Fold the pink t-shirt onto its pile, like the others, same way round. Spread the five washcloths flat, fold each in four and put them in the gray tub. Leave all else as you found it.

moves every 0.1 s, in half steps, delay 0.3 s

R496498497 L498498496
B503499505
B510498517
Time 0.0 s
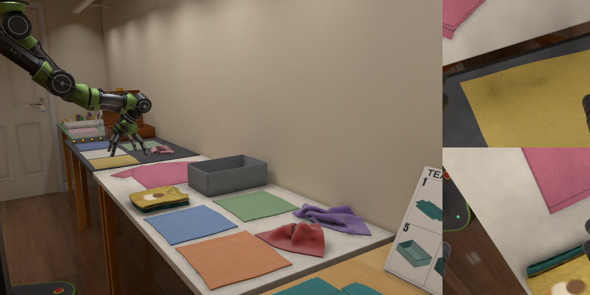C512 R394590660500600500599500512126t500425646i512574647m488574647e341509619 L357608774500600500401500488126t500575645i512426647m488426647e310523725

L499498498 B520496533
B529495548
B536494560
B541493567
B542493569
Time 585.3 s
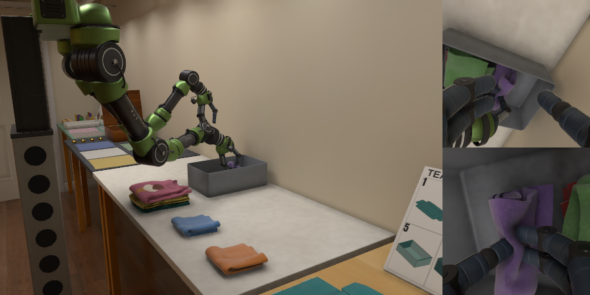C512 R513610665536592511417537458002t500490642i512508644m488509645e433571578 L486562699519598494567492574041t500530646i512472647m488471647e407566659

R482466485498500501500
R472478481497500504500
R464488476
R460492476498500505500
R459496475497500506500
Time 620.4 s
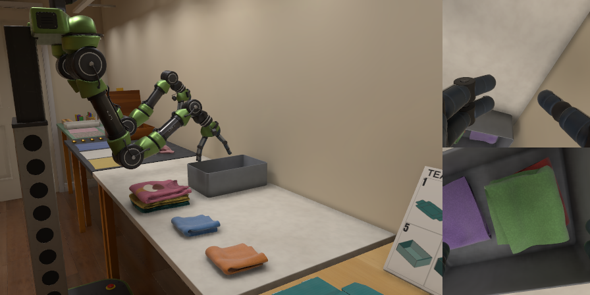C512 R491594657511599498406510467126t500424645i512574646m488575646e405580609 L456562756519598494566492575041t500530646i512472647m488471647e377566715

R488528486502492508500
R492532489
R494536494
R496540497500498500500
R497540499
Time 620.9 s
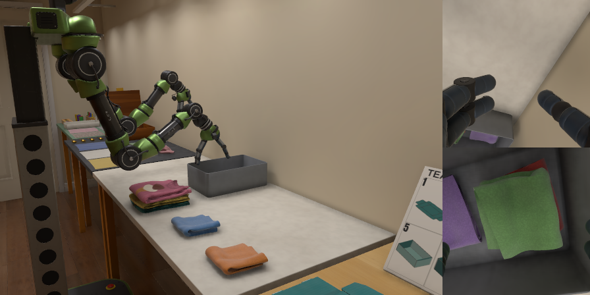C512 R489599655507600499407506463126t500424645i512574646m488575646e403581606 L456562756519598494566492575041t500530646i512472647m488471647e377566715

R496548497
R496558497i500495503
R496562497i500487507
R497560499i500476512
R496546502i500465518
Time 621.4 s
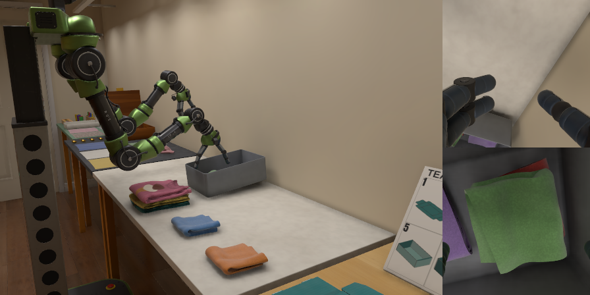C512 R489605654503600497408502461126t500424645i512592637m488575646e403581606 L456562756519598494566491575041t500530646i512472647m488471647e377566715

Ri500457523
Ri500451526
R499522503i500445527
Ri500438528
Rt500501501i500431528
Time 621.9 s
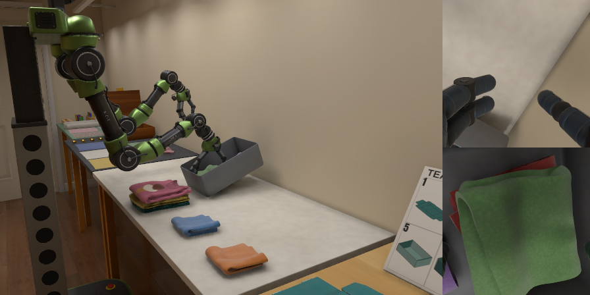C512 R488611654500600496408498460126t500424645i512606626m488575646e403581606 L456562755519598494566491575041t500530646i512472647m488471647e378566715

Ri500428527
R501520502t500501500i500427525
R501520502
R504520503i500429523
R501520502t500499500i500428522
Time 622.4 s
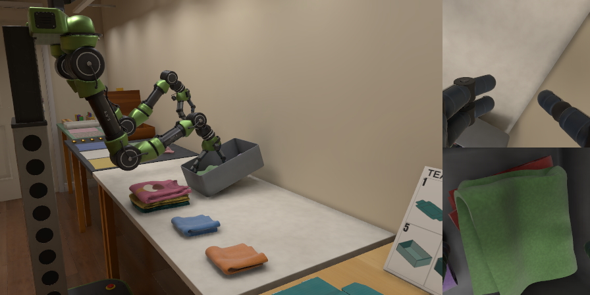C512 R488610654498600495408497460126t500425646i512601630m488575646e403581606 L456562756519598494566491575041t500530646i512472647m488471647e378566715

R501520502i500429521
R501522502
R501522502
R501522502
R500522500
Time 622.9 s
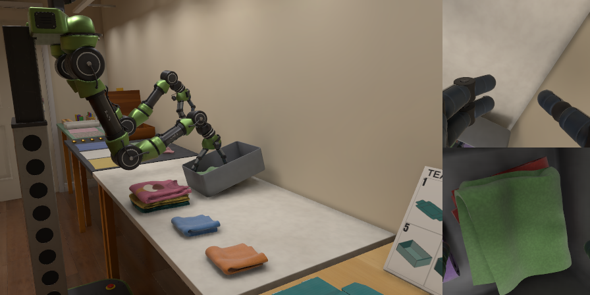C512 R488608654498600495408496460126t500425646i512595635m488575646e404581607 L456562756519598494566491575041t500530646i512472647m488471647e378566716

R500524500
R500524500
R500524500
R500524500
R499526498
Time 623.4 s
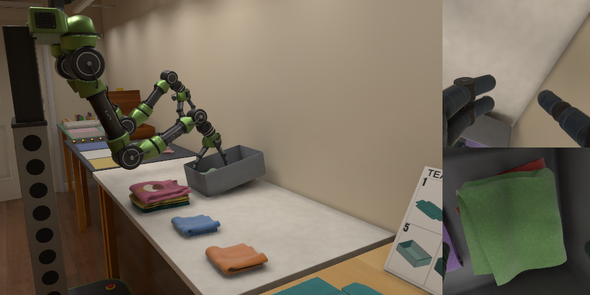C512 R488606655498600495408496461126t500425646i512588640m488575646e405580608 L456562756519598494566491575041t500530646i512472647m488471647e378566716

R499528498
R498530496
R498530496
R497534495
R497532495
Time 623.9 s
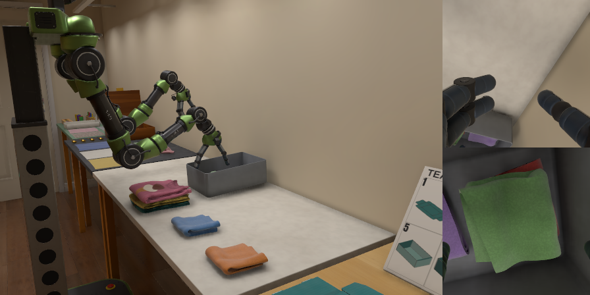C512 R489603655499600495408497462126t500425646i512574647m488575646e406580608 L456562756519598494566491575041t500530646i512472647m488471647e378566716

R498530496i500455506
R498528496m500501500
R500526496
R501524497i500457506
R501522497
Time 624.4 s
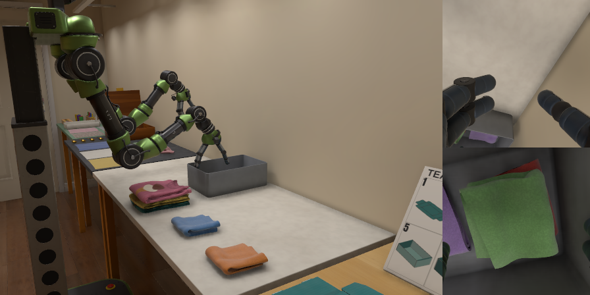C512 R488603655499600495408498462126t500425646i512572647m488573647e405580608 L456562756519598494566491575041t500530646i512472647m488471647e378566716

R501520497m500503499
R501520497i500458506
R501518497i500459506
R501516497m500504498
R502514499i500460506m500505498
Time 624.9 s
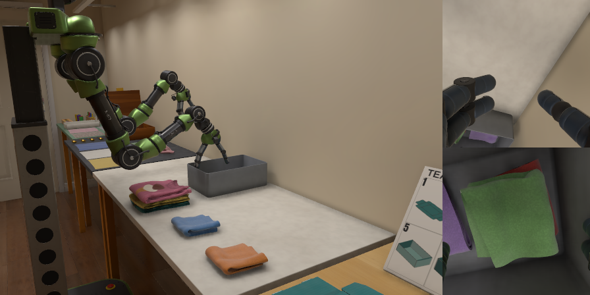C512 R488602655501600496407500462126t500425646i512572648m488572648e404581607 L456562756519598494566491575041t500530646i512472647m488471647e378566716

R502512499i500461506
R502510499i500462505m500506497
R502510499i500472504m500503499
R498502496i500522497m500498501
R495498496i500535494m500495502
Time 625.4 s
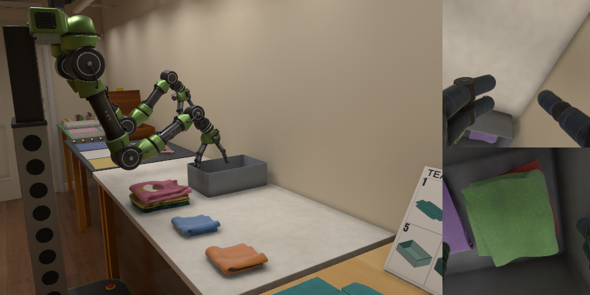C512 R489603655503600497407502462118t500425646i512543653m488578645e404581607 L456562756519598494566492575041t500530646i512472647m488471647e378566716

R495498496i500532494m500494503
R496496497i500517495m500494503
R499496498i500507497m500494503
R499496498m500494502
R499494498i500502499m500494502
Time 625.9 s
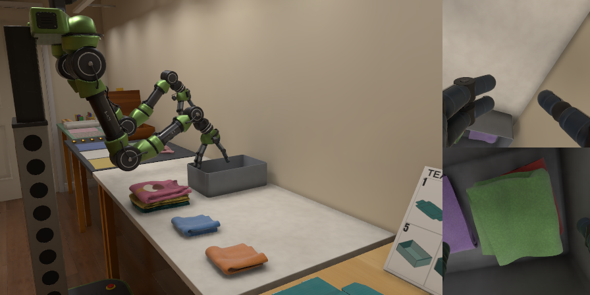C512 R488602655505600499407504463126t500425646i512571648m488577645e402581606 L456562756519598494566491575041t500530646i512472647m488471647e378566715

R497490499m500494502
R497484499m500499500
R497482499m500502499
R499480498m500503499
R499480498
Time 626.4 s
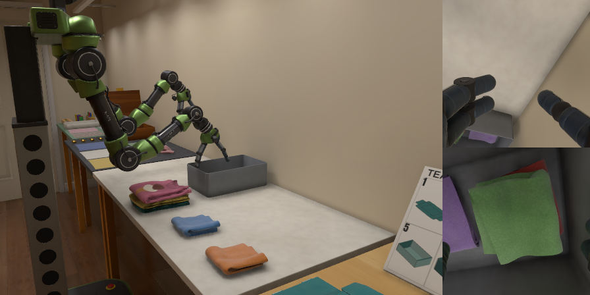C512 R489600655506600499408506462126t500425646i512574647m488571648e402582606 L456562756519598494566492575041t500530646i512472647m488471647e378566715

R499480498
R497484499
hold
hold
hold
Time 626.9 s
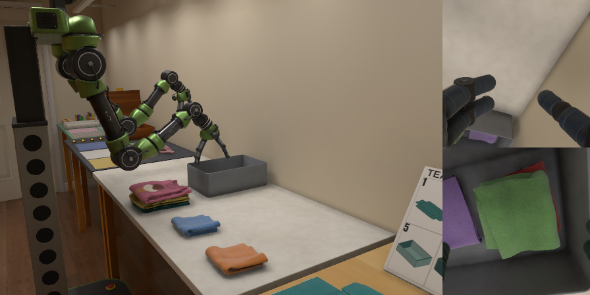C512 R489596655507600499408506462126t500425646i512574647m488574647e403581607 L456562756519598494566492575041t500530646i512472647m488471647e378566715

hold
R505506502
R509512504499500503500
R512518505
R512518505499500503500
R508522502
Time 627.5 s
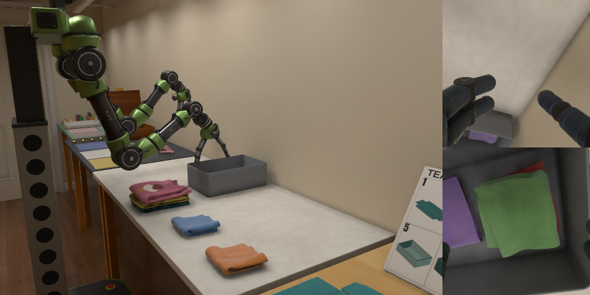C512 R489597655506600499408505462126t500425646i512574647m488574647e404581607 L456562756519598494566492575041t500530646i512472647m488471647e378566715

R503522501
R500524500
R497524499
R497524499
R497522499
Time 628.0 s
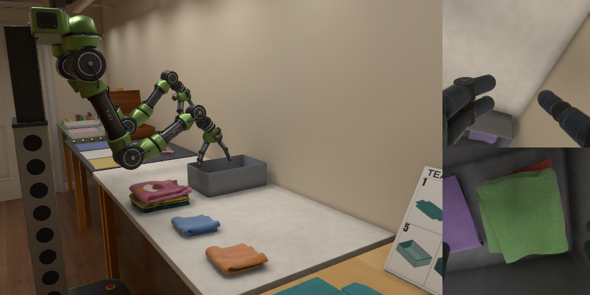C512 R491602656505600499407504462126t500425646i512574647m488574647e405581607 L456562756519598494566492575041t500530646i512472647m488471647e377566715

R499516498
hold
hold
hold
R497504499
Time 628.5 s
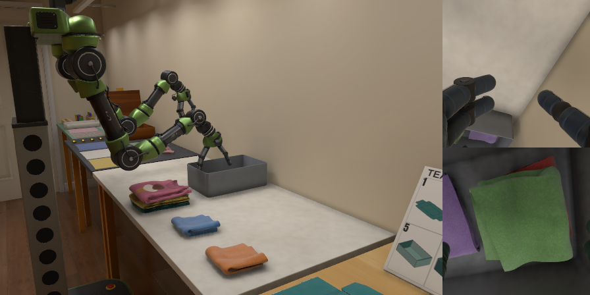C512 R491606656505600499407504462126t500425646i512574647m488574647e403581607 L456562756519598494566492575041t500530646i512472647m488471647e377566715

R497512499
R497516499
R497518499
R497518499
R496518497
R496518497
